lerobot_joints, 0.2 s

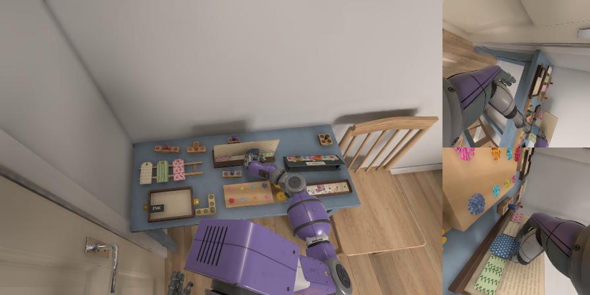R joints -28 1 66 104 116 -37 -154, 100 -604 73, 37 -84 -39, 92 40 1, 17, tips 14 24 124, 15 68 125, 6 44 65, -10 42 57. L joints 12 35 -61 122 11 -18 137, 211 -111 64, 1 -99 14, -58 11 81, 96, tips 15 12 123, 21 -106 124, 4 -106 125, -13 -107 122. Torso joints 463. Base. Camera 89 -126 979, 14 -46 -88, -96 -29 0
{"right_j1.pos": -27.6, "right_j2.pos": 1.1, "right_j3.pos": 66.2, "right_j4.pos": 103.9, "right_j5.pos": 115.7, "right_j6.pos": -36.5, "right_j7.pos": -154.2, "right_grip.pos": 18, "right_thumb_x.pos": 14.3, "right_thumb_y.pos": 24.3, "right_thumb_z.pos": 124.1, "right_index_x.pos": 15.3, "right_index_y.pos": 67.9, "right_index_z.pos": 124.9, "right_middle_x.pos": 6.4, "right_middle_y.pos": 44.4, "right_middle_z.pos": 64.7, "right_ring_x.pos": -10.2, "right_ring_y.pos": 42.5, "right_ring_z.pos": 57.1, "left_j1.pos": 11.8, "left_j2.pos": 35.3, "left_j3.pos": -61.3, "left_j4.pos": 121.9, "left_j5.pos": 11.1, "left_j6.pos": -17.9, "left_j7.pos": 137.4, "left_grip.pos": 100, "left_thumb_x.pos": 15.0, "left_thumb_y.pos": 12.0, "left_thumb_z.pos": 123.1, "left_index_x.pos": 21.1, "left_index_y.pos": -105.7, "left_index_z.pos": 124.2, "left_middle_x.pos": 4.0, "left_middle_y.pos": -106.2, "left_middle_z.pos": 125.3, "left_ring_x.pos": -12.5, "left_ring_y.pos": -106.9, "left_ring_z.pos": 121.5, "t1.pos": 463.2, "forward.pos": 0.0, "left.pos": 0.0, "turn_left.pos": 0.0}

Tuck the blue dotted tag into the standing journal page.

{"right_j1.pos": -27.6, "right_j2.pos": 1.1, "right_j3.pos": 66.2, "right_j4.pos": 104.0, "right_j5.pos": 115.7, "right_j6.pos": -36.5, "right_j7.pos": -154.2, "right_grip.pos": 35, "right_thumb_x.pos": 15.4, "right_thumb_y.pos": 11.8, "right_thumb_z.pos": 124.1, "right_index_x.pos": 15.3, "right_index_y.pos": 82.0, "right_index_z.pos": 124.8, "right_middle_x.pos": 6.4, "right_middle_y.pos": 43.0, "right_middle_z.pos": 72.7, "right_ring_x.pos": -10.2, "right_ring_y.pos": 40.8, "right_ring_z.pos": 63.3, "left_j1.pos": 11.8, "left_j2.pos": 35.3, "left_j3.pos": -61.3, "left_j4.pos": 121.9, "left_j5.pos": 11.1, "left_j6.pos": -17.9, "left_j7.pos": 137.4, "left_grip.pos": 100, "left_thumb_x.pos": 15.0, "left_thumb_y.pos": 12.0, "left_thumb_z.pos": 123.1, "left_index_x.pos": 21.1, "left_index_y.pos": -105.7, "left_index_z.pos": 124.2, "left_middle_x.pos": 4.0, "left_middle_y.pos": -106.2, "left_middle_z.pos": 125.3, "left_ring_x.pos": -12.6, "left_ring_y.pos": -106.9, "left_ring_z.pos": 121.5, "t1.pos": 463.2, "forward.pos": -0.1, "left.pos": -0.1, "turn_left.pos": 0.0}
